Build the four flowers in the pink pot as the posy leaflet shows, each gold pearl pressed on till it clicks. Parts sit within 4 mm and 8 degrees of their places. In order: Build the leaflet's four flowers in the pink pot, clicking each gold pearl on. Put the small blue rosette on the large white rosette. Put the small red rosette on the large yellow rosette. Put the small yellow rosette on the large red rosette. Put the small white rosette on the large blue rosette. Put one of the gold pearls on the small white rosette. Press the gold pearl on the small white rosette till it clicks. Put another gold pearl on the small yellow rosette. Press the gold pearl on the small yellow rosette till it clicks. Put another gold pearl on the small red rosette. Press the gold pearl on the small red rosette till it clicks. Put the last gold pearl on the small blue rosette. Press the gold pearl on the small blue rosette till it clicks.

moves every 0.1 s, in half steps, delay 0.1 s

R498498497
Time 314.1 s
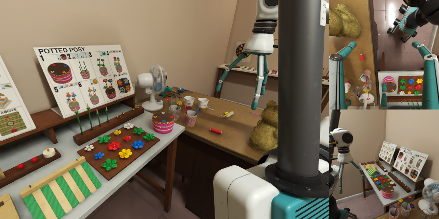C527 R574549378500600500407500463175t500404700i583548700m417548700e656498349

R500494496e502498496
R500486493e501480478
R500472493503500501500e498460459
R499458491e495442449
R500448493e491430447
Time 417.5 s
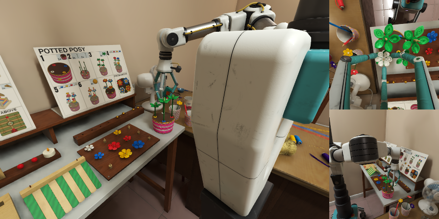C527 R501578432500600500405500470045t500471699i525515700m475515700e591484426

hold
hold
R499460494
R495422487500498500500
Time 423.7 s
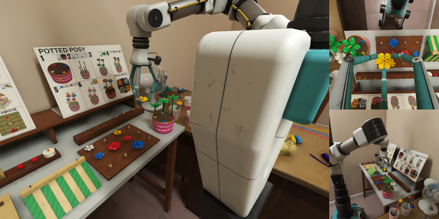C527 R480561400499600500407499464036t500475700i521513700m479512700e568468421

R554450609e580512504
R547472598502502498500e565520507
R539494580
R525504550
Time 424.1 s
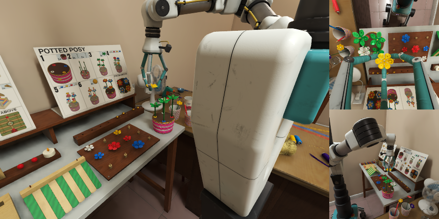C527 R489556417499600499406499465036t500475700i521513700m479512700e580470422

hold
hold
hold
hold
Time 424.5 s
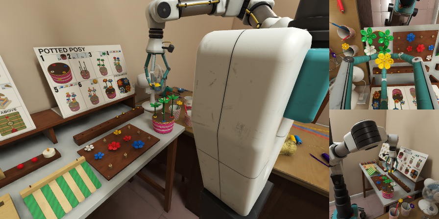C527 R490557421500600500406500465036t500475700i521513700m479512700e581472422

hold
R501520494
R502544491
R504566491
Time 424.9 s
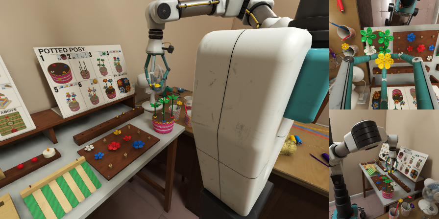C527 R491560420500600500406500465036t500475700i521513700m479512700e581473423

R503574495e499530513
R503570495e496526511
R501558496
R499544496
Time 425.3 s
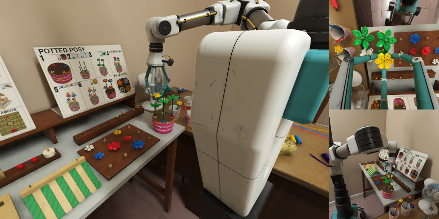C527 R491572420500600500406500465036t500475700i521513700m479512700e580477425

R499534496
R500524498
R502520498
hold
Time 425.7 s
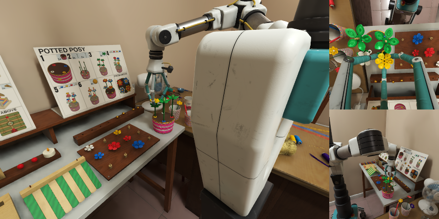C527 R491577420500600500406500465036t500475700i521513700m479512700e579479426

hold
hold
hold
hold
